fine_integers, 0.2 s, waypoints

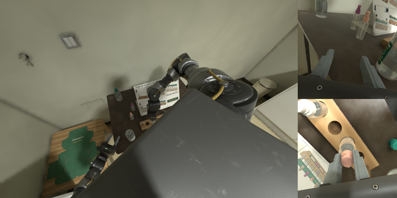R 331 -319 107, 0 0 -100, -68 74 0, 22. L 444 -8 49, 46 -86 -22, -88 -47 0, 53. Base. Head -44 54. Camera 103 -51 865, 42 -41 -81, -70 -72 0
33077,-31929,10718,-11392,29275,-38,2205,44436,-770,4872,17608,-10577,14114,5272,0,0,0,-7705,9496

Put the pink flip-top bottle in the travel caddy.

33069,-31909,10709,-11396,29274,-37,1305,44420,-762,4920,17601,-10575,14116,5272,-8,-1,1,-7682,9490
